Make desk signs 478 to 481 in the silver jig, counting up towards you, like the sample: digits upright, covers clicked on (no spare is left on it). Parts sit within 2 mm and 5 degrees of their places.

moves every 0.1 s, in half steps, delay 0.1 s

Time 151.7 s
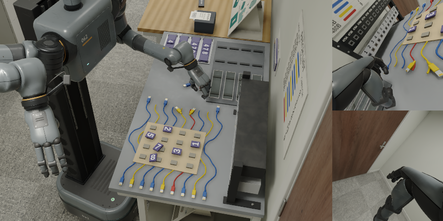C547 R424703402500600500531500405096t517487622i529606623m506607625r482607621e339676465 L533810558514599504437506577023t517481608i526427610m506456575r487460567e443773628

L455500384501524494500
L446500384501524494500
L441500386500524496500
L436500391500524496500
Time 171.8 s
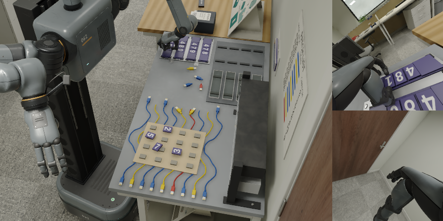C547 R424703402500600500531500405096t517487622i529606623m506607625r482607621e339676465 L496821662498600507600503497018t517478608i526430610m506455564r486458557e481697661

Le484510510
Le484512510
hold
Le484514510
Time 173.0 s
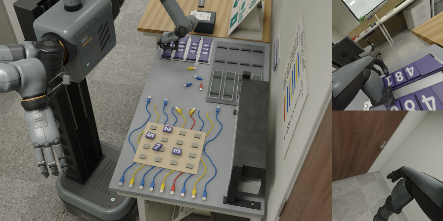C547 R424703402500600500531500405096t517487622i529606623m506607625r482607621e339675465 L497821662498600507600502496018t517478608i526430610m506455564r486458557e466709669

Le453550511
Le450554507
L497502501t501497499i500503499e463544503
L497500501t500500499i500499500
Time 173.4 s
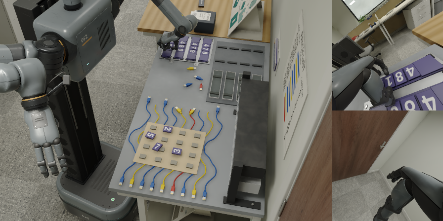C547 R424703402500600500531500405096t517487622i529606623m506607625r482607621e339676465 L497821662498600506600502496019t517479608i526431610m506455564r486458557e457719671

Lt500501500
L500498500t500502500i500497500
L501488498500494500500t500503500i500497500
L505474494500488500500t500504500i500495500m500500502r500501502
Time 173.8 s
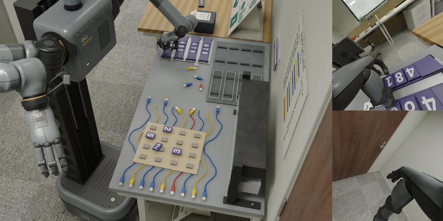C547 R424703402500600500531500405096t517487622i529606623m506607625r482607621e339676465 L497820662498600507600502497021t517480608i526429610m506455564r486458557e456719671

L518466480500468500500t500505500i500494500m500500506r500501505
L534464461498440499500t500503500m500502507r500501505
R500500500 L547470447496424498500m500501507r500501506
L552478441496420498500m500500505r500501505
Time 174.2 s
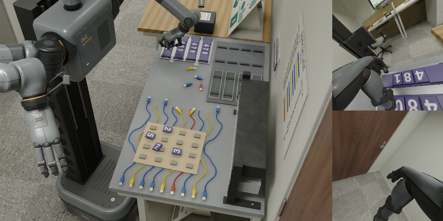C547 R424703402500600500531500405096t517487622i529606623m506607625r482607621e339676465 L503812654497600505593501537028t517485608i527423610m506457571r487459563e456720671

L555488440498420499500
L553492439498418499500r500500502
L553496439499418497500m500500501
L556498438499418497500
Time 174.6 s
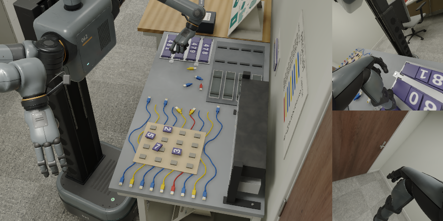C547 R424703402500600500531500405096t517487622i529606623m506607625r482607621e339676465 L515810641495600502554501584029t517485608i527423610m506456574r487460566e455727669

L554500437497418496500
L553500439500418496500
L554500437500418496500
L554500437500418496500
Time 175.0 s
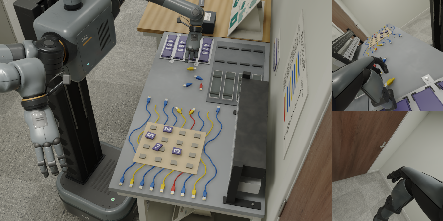C547 R424703402500600500531500405096t517487622i529606623m506607625r482607621e339676465 L526810629495600500502500600029t517485608i527423610m506456575r487460567e452731668

L555502440502420496500
L552502441503422495500
L550500440503424495500
L549500437500424496500
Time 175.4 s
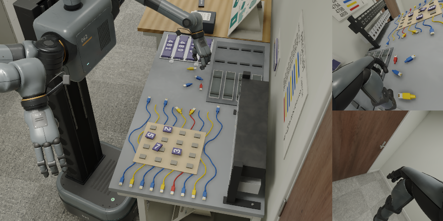C547 R424703402500600500531500405096t517487622i529606623m506607625r482607621e339676465 L537810616497600500444498583029t517485608i527423610m506456575r487460567e449733668

L550500435500424496500e488596450
L553504434503422495500e489626420
L552508436503422495500
L546514440502428496500
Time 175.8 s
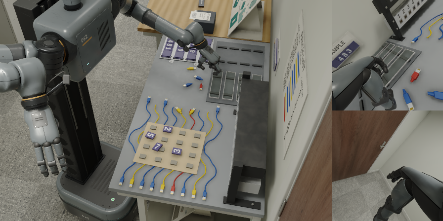C547 R424703402500600500531500405096t517487622i529606623m506607625r482607621e339676465 L550811601498600499405499531029t517485608i527423610m506456575r487460567e449757652

L534520452504444497500
L521524470504468497500
L509522485501486498500
L503512495501494498500
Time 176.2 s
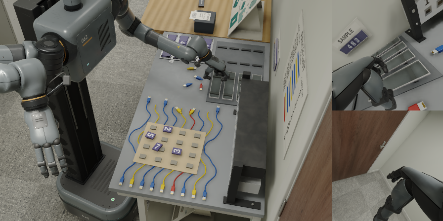C547 R424703402500600500531500405096t517487622i529606623m506607625r482607621e339676465 L556816594499600499400499503029t517485608i527423610m506456575r487460567e452767638

hold
hold
hold
hold
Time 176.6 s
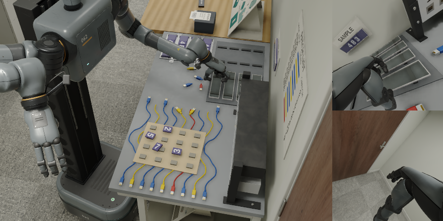C547 R424703402500600500531500405096t517487622i529606623m506607625r482607621e339676465 L556816594500600500400500502029t517485608i527423610m506456575r487460567e452767638

L500510500501502498500
L503518499
L503518499
L502512501
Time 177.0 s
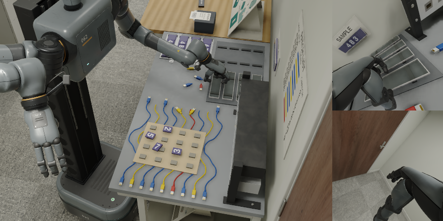C547 R424703402500600500531500405096t517487622i529606623m506607625r482607621e339676465 L556819594500600500400500503029t517485608i527423610m506456575r487460567e452768637

L500506500
hold
R502500501
Li500500499
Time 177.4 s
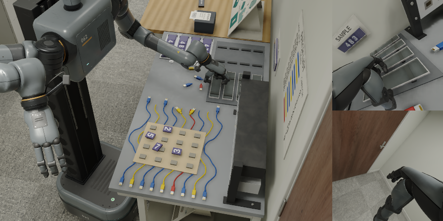C547 R424703402500600500531500405096t517487622i529606623m506607625r482607621e339676465 L556820594501600500400501503029t517485608i527423609m506456575r487460567e452768637

Lt501497500i500502500
L502504501t500495500i499505500
L501504503
R500500500 Lt500500499i500501500
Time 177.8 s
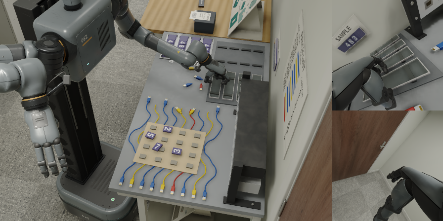C547 R424703402500600500531500405096t517487622i529606623m506607625r482607621e339676465 L556820594501600500400501503026t517483608i527425609m506456575r487460567e452768637

Lt501497499i500502499m500500499r500500499
Li500503499m500500497r500500497
L499500502t501496499i500504499
L499486502m500500497r500500497
L501472507m500500497r500500497
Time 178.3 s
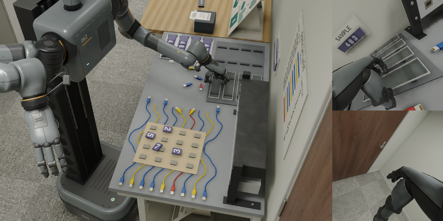C547 R424703402500600500531500405096t517487622i529606623m506607625r482607621e339676465 L556819594500600500400500503025t517482607i527425609m506456571r487460563e452768637

L499458526t500496499i500504499m500500497
L494456550t500495500i500505499m500500497r500499498
L489462579497500501500
L488472600t500494499i499507498m500500497r500499497
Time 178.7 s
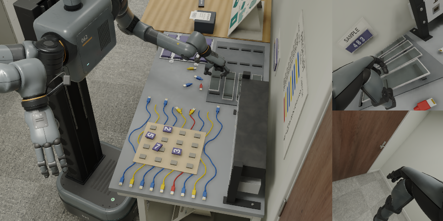C547 R424703402500600500531500405096t517487622i529606623m506607625r482607621e339676465 L555811602501600500400501503025t517482608i527425609m506456568r487459561e450765642

L488482611
L489490614
L487496618t501493498m500499498r500499498e467454546
L485500617499498502500
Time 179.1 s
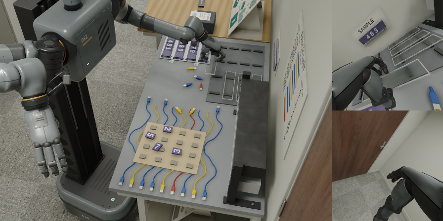C547 R424703402500600500531500405096t517487622i529606623m506607625r482607621e339676465 L552808630500600499400500503025t517482608i527425609m506456565r487458558e441754655

L487504609
L488510605498500499500
L490516592498500499500
L491522580
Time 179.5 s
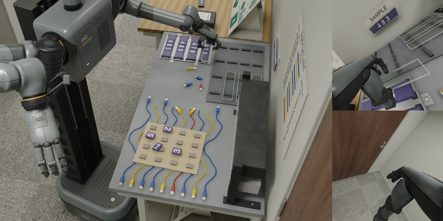C547 R424703402500600500531500405096t517487622i529606623m506607625r482607621e339676465 L550809650500600497400500503025t517482608i527425609m506455564r486457557e438748660

L492528560
L494532541
L497532521
L500526504
